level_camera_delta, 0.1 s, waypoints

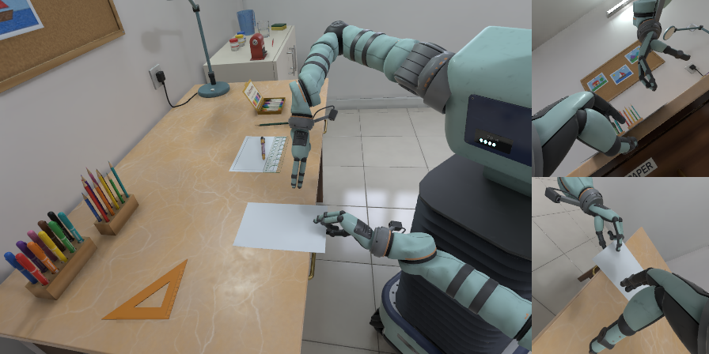R 32 489 646, -9 99 12, -25 9 -97, 81, tips 13 -10 103, 18 89 104, 3 90 105. L 67 540 491, -77 48 41, 49 87 -10, 15, tips 13 -20 105, 13 -59 106, 5 -37 62. Camera 1294, -8 61 79, 99 12 0

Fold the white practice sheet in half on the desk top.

R500500500500499500500t499499500i500500500m501499501 L495494501500500500501t500500500i500499500m500500500
